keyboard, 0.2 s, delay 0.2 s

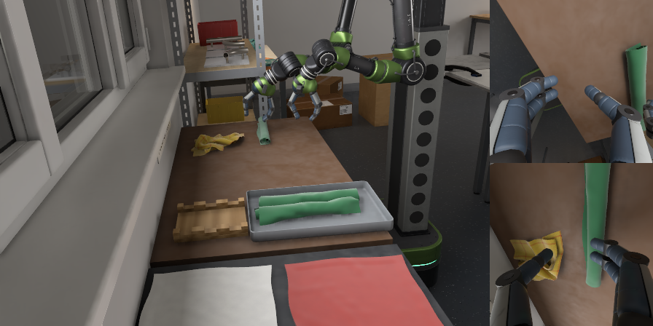R 9 491 1638, -33 94 0, 94 33 1, 56, tips 0 -37 146, 12 36 147, -12 36 147. L 187 468 1512, -1 100 -1, -90 0 44, 40, tips 0 29 145, 12 -28 146, -12 -28 147. Base. Camera 1370, -3 39 92, 100 7 0

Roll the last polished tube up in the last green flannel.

R> d2 f1 w1 j7
